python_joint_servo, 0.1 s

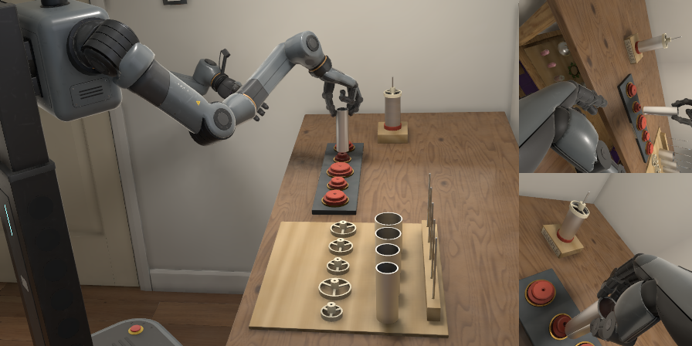R joints 35 19 -14 81 3 -81 41, 698 -263 169, -1 -1 -100, 93 -38 0, 27, tips 17 24 123, 25 67 125, 6 69 125, -13 42 57. L joints 42 34 -49 39 -43 67 -161, 633 95 137, -33 -94 3, -68 26 68, 96, tips 17 13 122, 29 -106 123, 6 -107 125, -18 -107 121. Torso joints 680. Base. Camera -513 -1656 821, 50 76 -41, 81 -58 -8
right.servo_j([0.605, 0.329, -0.241, 1.408, 0.045, -1.420, 0.712])
right.gripper.move(0.027)
right.move_thumb(0.017, 0.024, 0.123)
right.move_index(0.025, 0.067, 0.125)
right.move_middle(0.006, 0.069, 0.125)
right.move_ring(-0.013, 0.042, 0.057)
left.servo_j([0.736, 0.586, -0.855, 0.673, -0.746, 1.166, -2.817])
left.gripper.move(0.096)
left.move_thumb(0.017, 0.013, 0.122)
left.move_index(0.029, -0.106, 0.123)
left.move_middle(0.006, -0.107, 0.125)
left.move_ring(-0.018, -0.107, 0.121)
torso.move(0.680)
base.move(0.000, 0.000, 0.000)

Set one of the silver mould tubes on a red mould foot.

right.servo_j([0.622, 0.311, -0.256, 1.376, 0.031, -1.404, 0.732])
right.gripper.move(0.012)
right.move_thumb(0.018, 0.037, 0.121)
right.move_index(0.025, 0.061, 0.123)
right.move_middle(0.006, 0.062, 0.122)
left.servo_j([0.735, 0.587, -0.855, 0.675, -0.746, 1.166, -2.817])
